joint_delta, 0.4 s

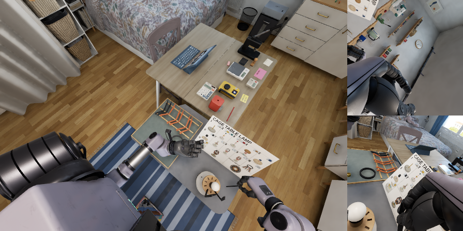R joints -6 22 122 54 -89 -27, 376 -239 302, -17 13 -98, 65 76 -2, 0, tips 15 39 124, 21 53 126, 5 52 125, -12 43 56, -28 40 50. L joints -22 -5 109 131 -66 58, 341 43 482, 11 -23 97, -63 73 24, 9, tips 15 -30 124, 22 -63 125, 5 -43 74, -11 -40 66, -27 -38 59. Torso joints 639. Base. Head 44 67. Camera 202 40 1008, 28 27 -92, 69 -72 0

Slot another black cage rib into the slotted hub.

R471493525495520488500t504528487i499483492m500486493r500500500l500500500 L500501500500500500499t500501500i500500500m500500500r500500500l500500500 B500500500
